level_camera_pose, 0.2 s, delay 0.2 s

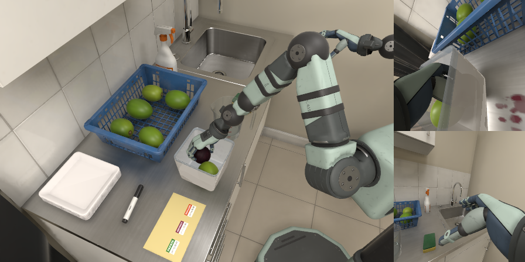R 409 514 828, -78 63 7, -21 -36 91, 81, tips 13 -10 103, 18 89 104, 3 90 105, -11 90 102. L 11 787 605, 1 100 0, 98 -1 21, 58, tips 13 -4 105, 18 -74 105, 3 -76 105, -11 -69 102. Camera 842, -1 74 67, 100 1 0
R602629457422563507479464591081t500500500i500500500m500500500r500500500 L503697401501600500598499521058t500500500i500500500m500500500r500500500

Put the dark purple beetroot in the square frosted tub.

R602628457422562507479463591081 L503697401501600500598499521064t500503500i500496500m500495500r500496500
